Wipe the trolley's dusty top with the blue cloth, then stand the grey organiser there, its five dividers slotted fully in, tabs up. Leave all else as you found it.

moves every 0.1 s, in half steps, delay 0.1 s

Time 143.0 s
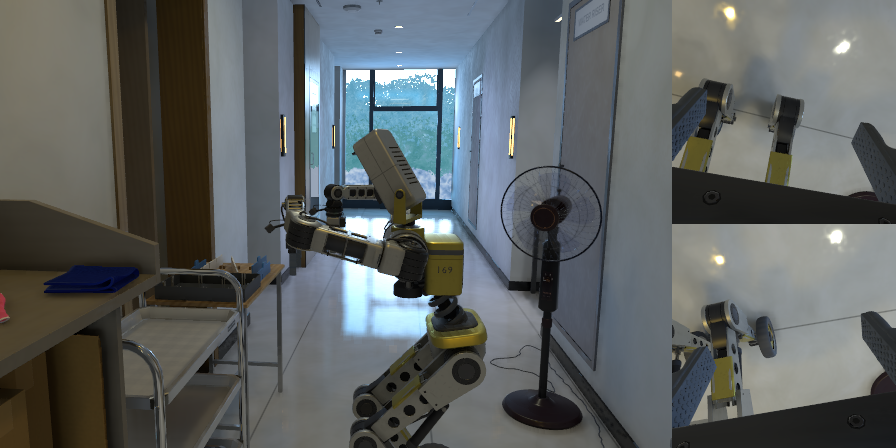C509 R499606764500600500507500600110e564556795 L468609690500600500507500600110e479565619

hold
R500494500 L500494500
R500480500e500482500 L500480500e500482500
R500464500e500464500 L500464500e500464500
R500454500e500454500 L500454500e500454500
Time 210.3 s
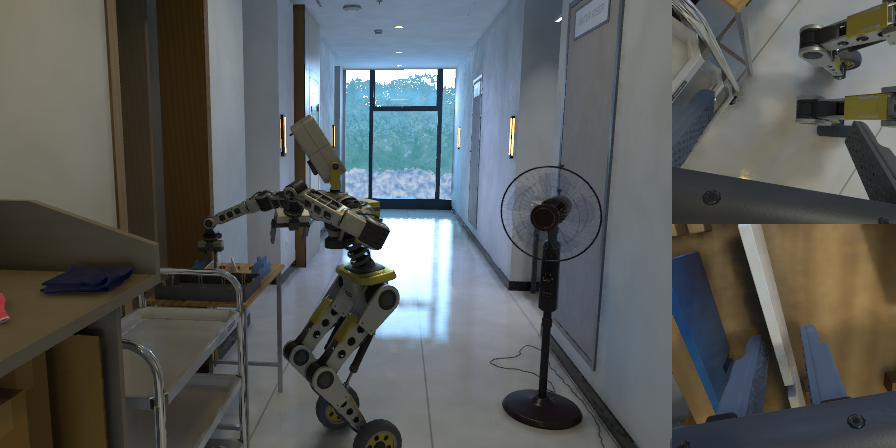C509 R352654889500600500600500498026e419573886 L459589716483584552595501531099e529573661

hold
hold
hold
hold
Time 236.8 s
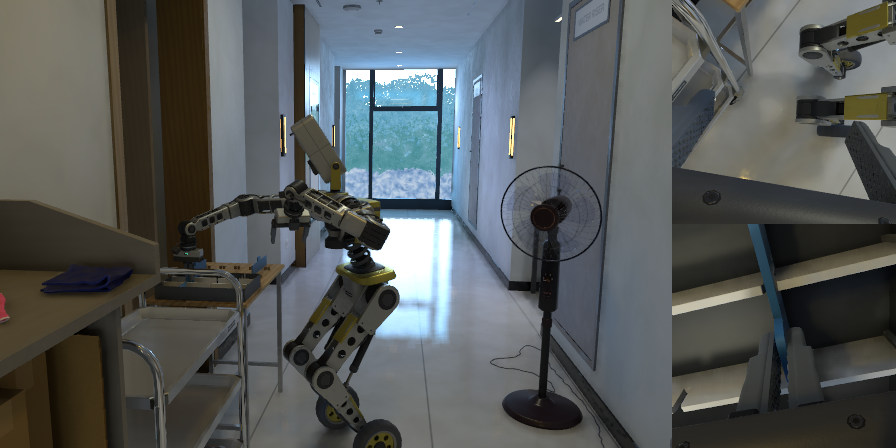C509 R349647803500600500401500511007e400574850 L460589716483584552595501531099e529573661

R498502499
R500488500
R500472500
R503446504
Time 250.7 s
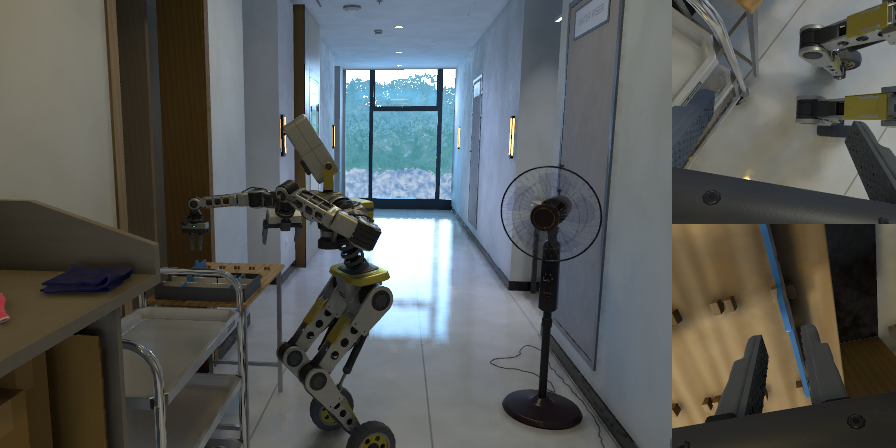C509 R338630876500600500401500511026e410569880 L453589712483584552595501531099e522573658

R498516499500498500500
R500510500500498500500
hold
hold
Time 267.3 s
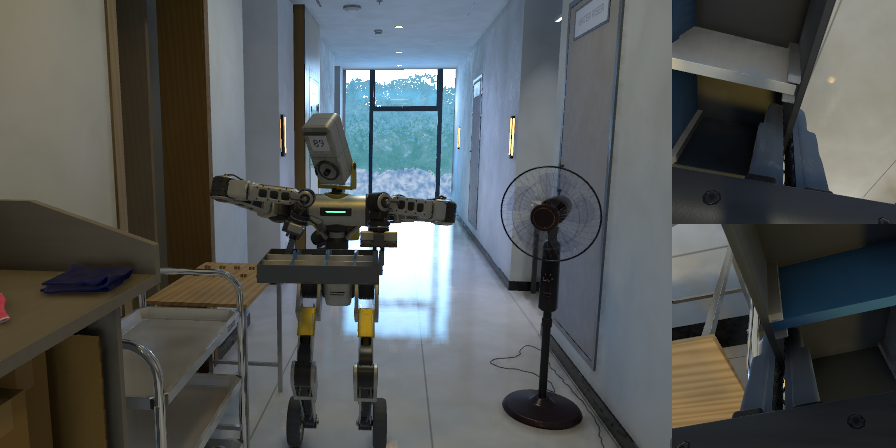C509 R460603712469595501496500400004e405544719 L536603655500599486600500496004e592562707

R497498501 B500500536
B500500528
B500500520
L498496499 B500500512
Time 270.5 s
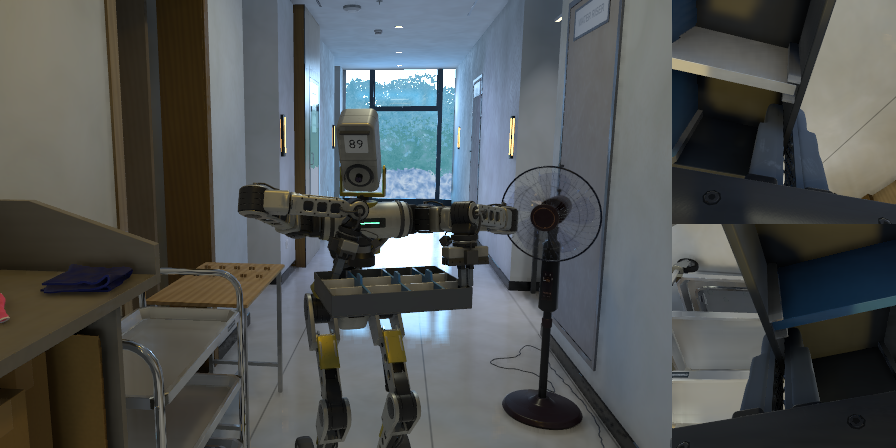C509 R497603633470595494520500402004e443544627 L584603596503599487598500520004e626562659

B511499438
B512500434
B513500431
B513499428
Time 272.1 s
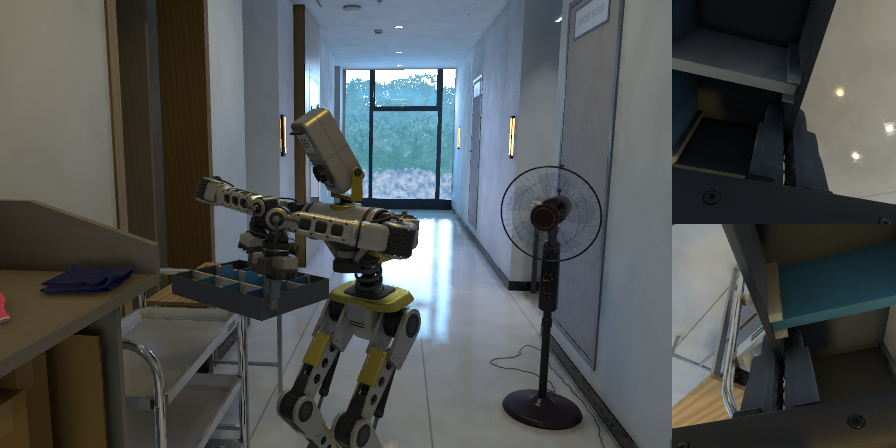C509 R436603660476595520436500423004e397544703 L462604570492599489577500436004e533562575

B515499415
L500496500499500502500 B515499416
B515499418
B514499421
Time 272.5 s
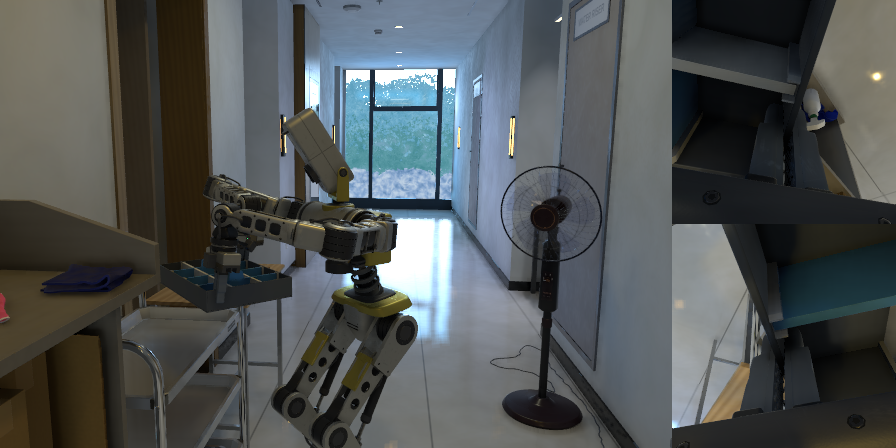C509 R424603680483595526417500444004e398544728 L423603585489599492556500417004e498562570

B513499423
B513499425
B513499428
B512499432
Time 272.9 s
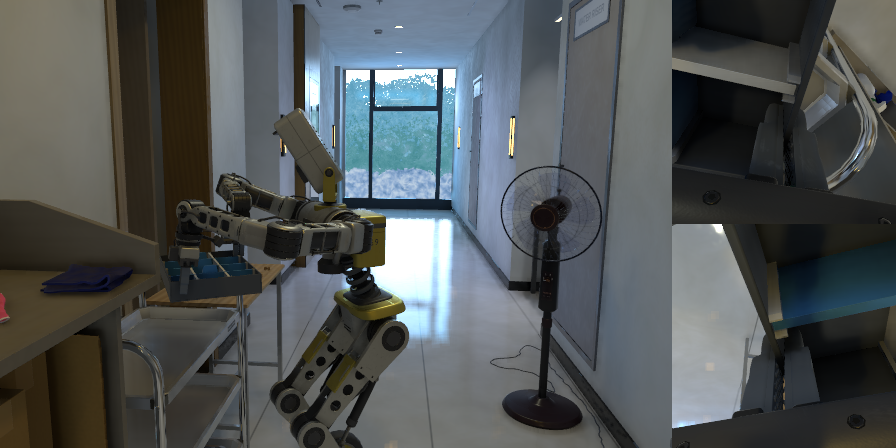C509 R419603697489595529406500465004e405544750 L396603606487599495535500406004e465562574

R501496498 B511499436
B511500439
B510500443
B509500447
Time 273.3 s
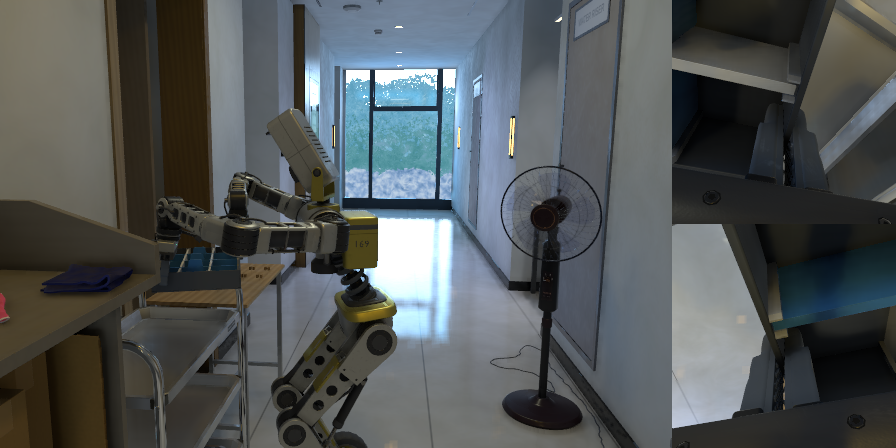C509 R418603712495595531401500484004e414544767 L378603627487599497516500401004e439562582

B509499452
B508500457
L501496498 B507500462
B506500467
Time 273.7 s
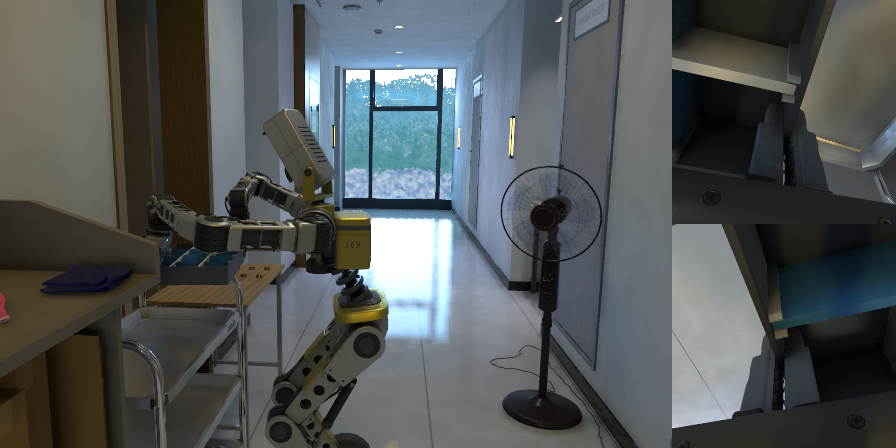C509 R419603724500595531400500499004e423544778 L366603645486599499501500400004e421562592

B505500472
B504500478
B503500483
R499496497 L501496498 B502500488
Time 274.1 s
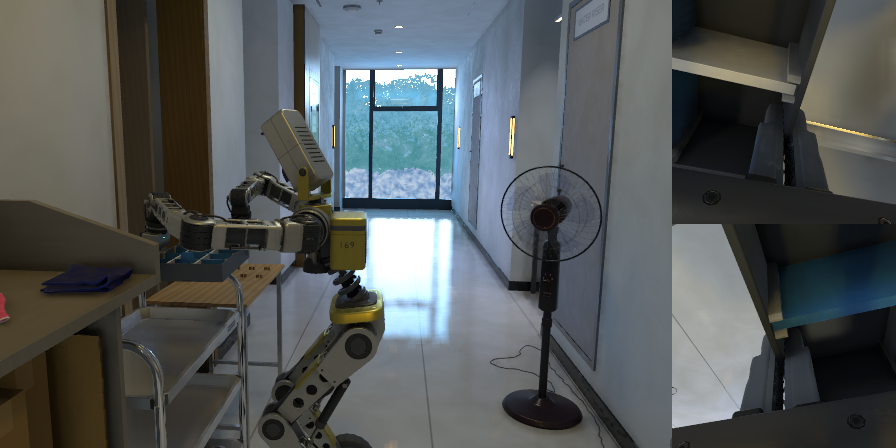C509 R420603730502595531400500507004e429544784 L361603656486599501493500400004e411562599

B501500493
hold
L502498501499500502500
hold
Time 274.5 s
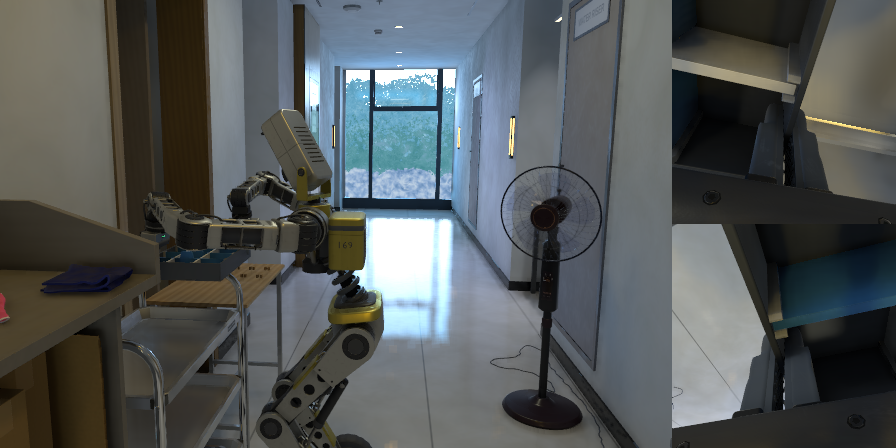C509 R421603732503595531400500509004e431544786 L360603659486599501491500400004e408562600

hold
R490500490 L491498491
R480504478 L480502478
R466510463 L466510463
R454516451 L454516451
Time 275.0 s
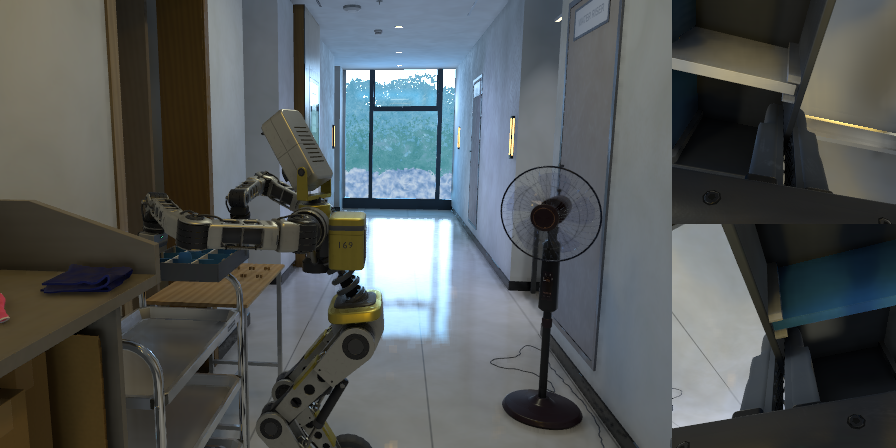C509 R419604730503595530400500509004e429545784 L359604658486599500491499400004e409562600

R441524437 L440522439
R435530432 L434530433
R437544433 L436544434
R444558441e467530431 L444556441
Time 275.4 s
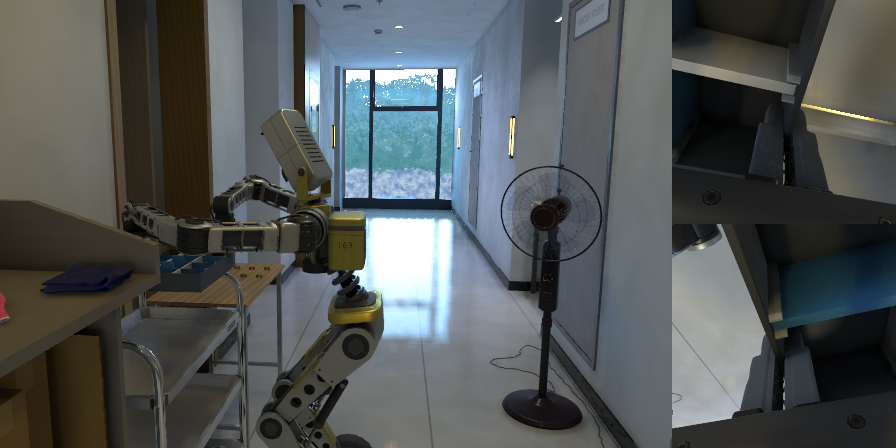C509 R407610717503595531400500509004e420548770 L346610645486599501490499400004e409565599

R456570455e474536444 L456568455
R469576469e481542457 L469576469
R483582481e485546469 L482582483
R491586491e489548478 L491586491
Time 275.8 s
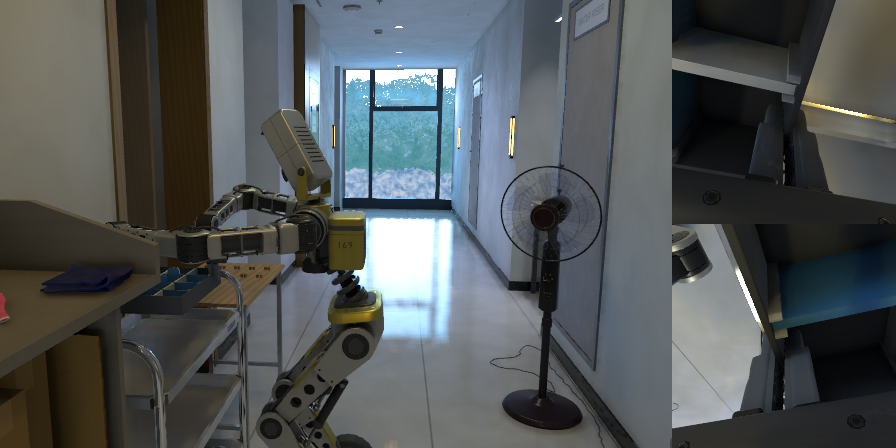C509 R397625707503595531400500509004e414556758 L336625635486599501491499400004e408572601

R497588496e493546484 L497586498
R500586500e494546485 L500586500
R503578499 L500580500
R501570498 L500570500
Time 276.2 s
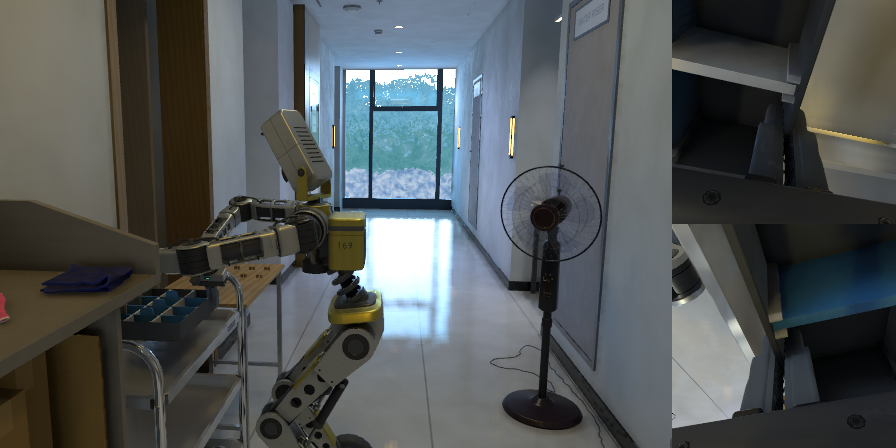C509 R396644706503595530400500509004e413567755 L335644634486599500491499400004e408580603

R500554500 L500554500
R500540500 L500540500
R500530500 L500530500
R502526501 L500526500502500501500
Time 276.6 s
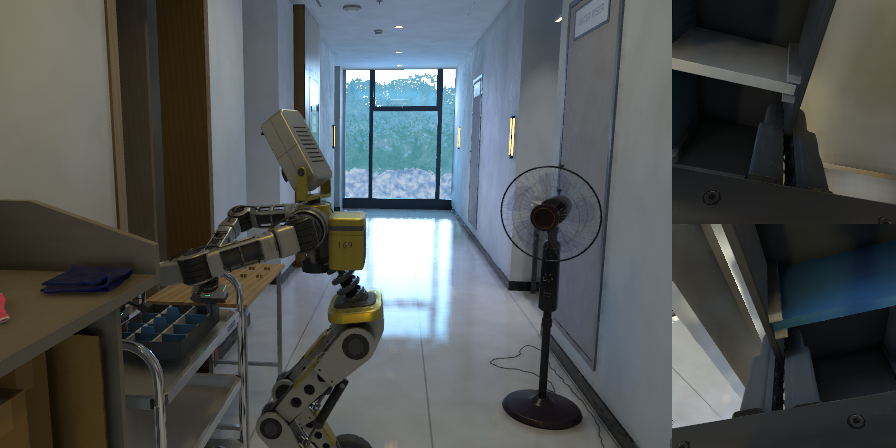C509 R396656706503595530400500509004e413575752 L335656633486599501491499400004e408587606

R500514500 L500514500
hold
hold
R502506501500500500525 L500502500500500500525
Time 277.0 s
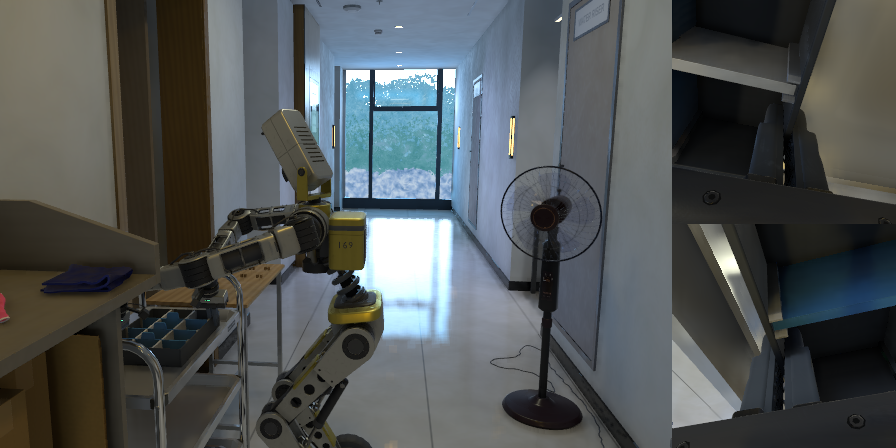C509 R396661706503595531400500509004e413577751 L335661634486599501491500400004e408589608

hold
hold
hold
R500496500 L500498500
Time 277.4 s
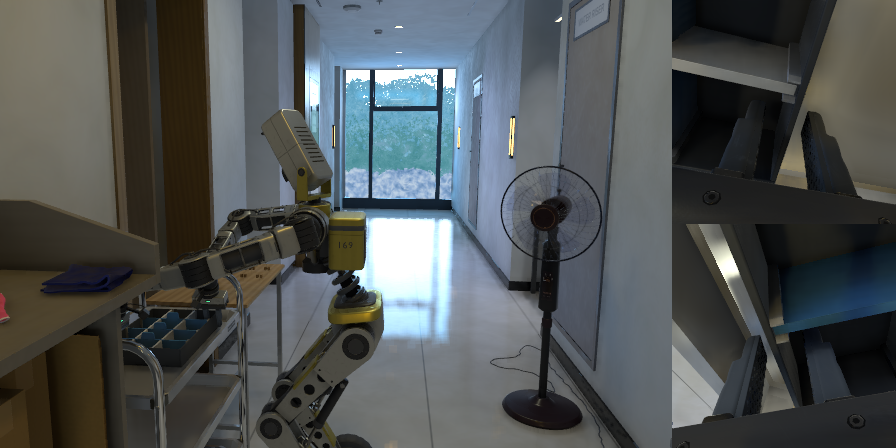C509 R396661706503595531400500509029e413578751 L335661634486599501491500400029e408589608

R500480500 L500484500
R500460500e498470508 L500464500e498476487
R500434500e498454508 L500438500
R502416501 L503420499
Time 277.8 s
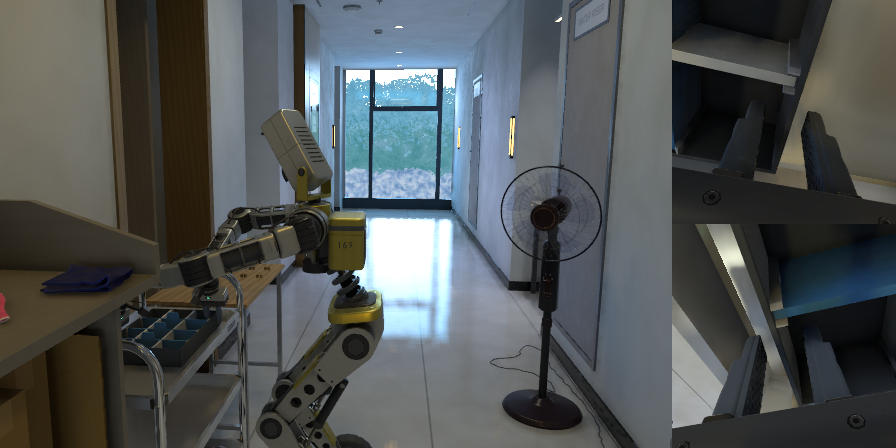C509 R396657706503595531400500509029e412575752 L335658634486599501491500400029e408587607

R510406499 L507410499
R522406498 L520410497
R546408496 L546418496
R570416493e509444512 L573430493
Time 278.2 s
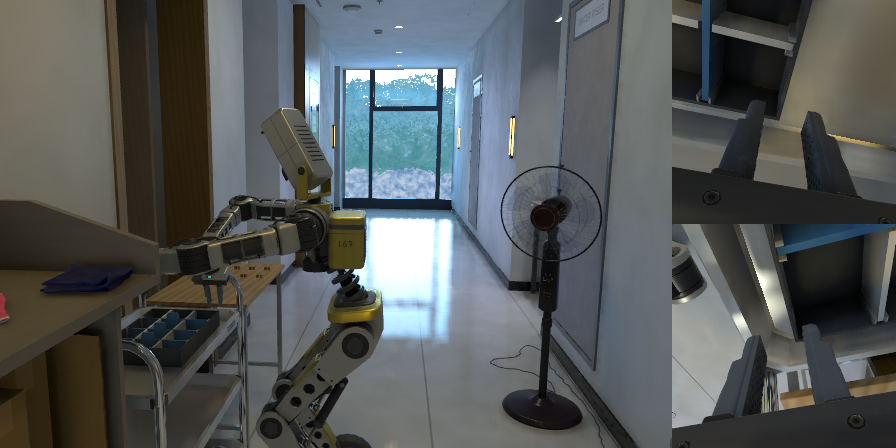C509 R398638706503595531400500509029e413564756 L337640633486599501491500400029e409578600

R585428492 L597448490
R586442491 L610460488e556480421
R568458492 L616464489e558478429
R547474494 L616468489e561484436
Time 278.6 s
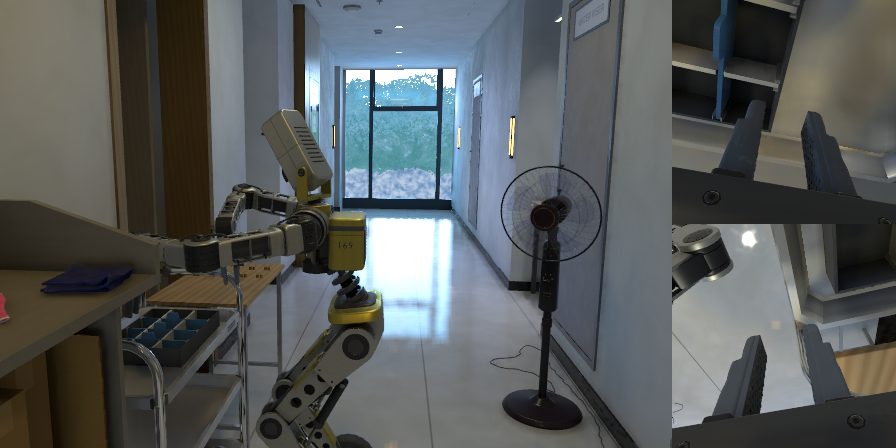C509 R414622704502595531400499509029e415554758 L356627631485599501491500400029e419573584

R524488498 L606472491e558488445
L593474493
L572480494
L549486495
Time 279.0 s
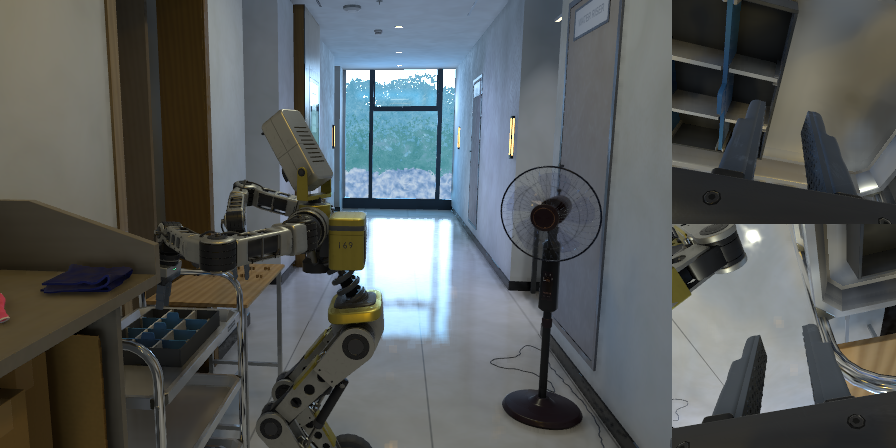C509 R421619703502595531400500509029e415552757 L376621629485599501491500400029e431570572

L523494499
hold
R500500500
hold
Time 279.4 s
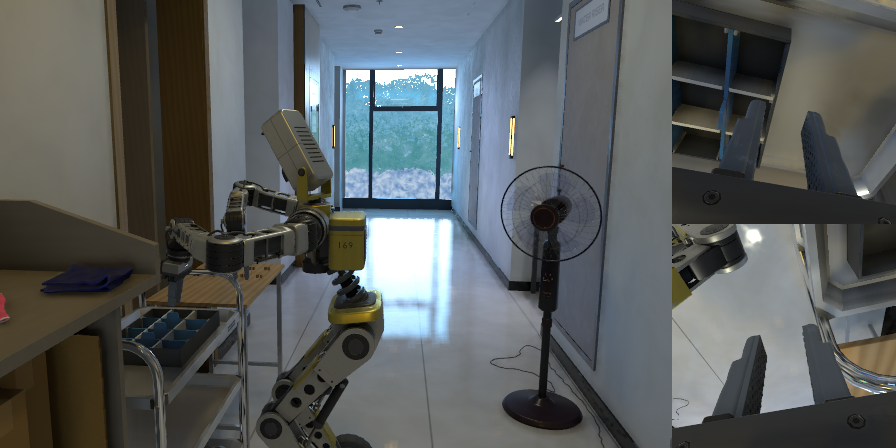C509 R421619703503595531400500509029e415552757 L385619629486599501491500400029e434569569

hold
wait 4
L501500498
hold
hold
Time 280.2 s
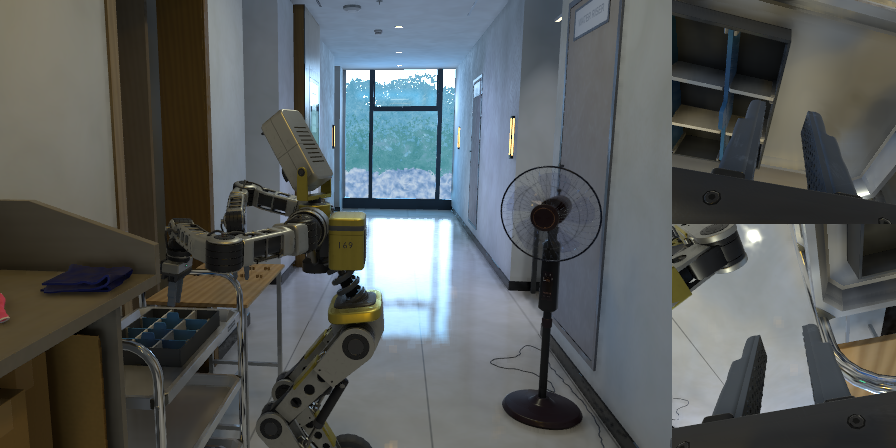C509 R421619703503595531400500509029e415552757 L385619629486599501491500400029e434569569

hold
hold
hold
hold
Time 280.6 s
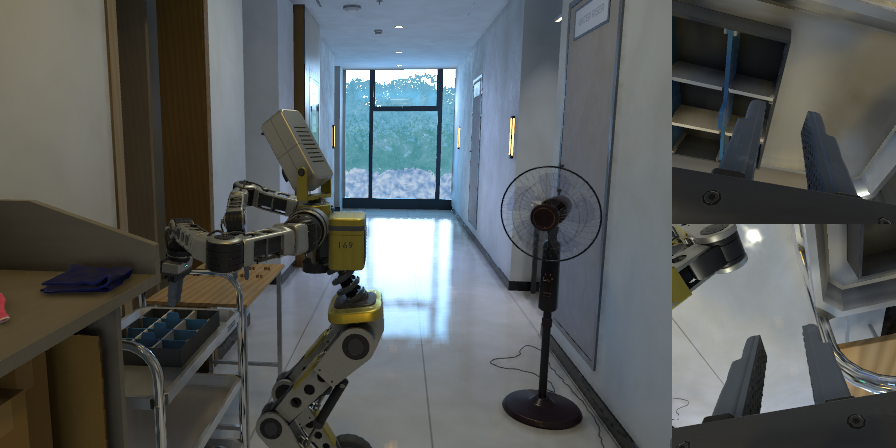C509 R421619703503595531400500509029e415552757 L385619629486599501491500400029e435569569

done
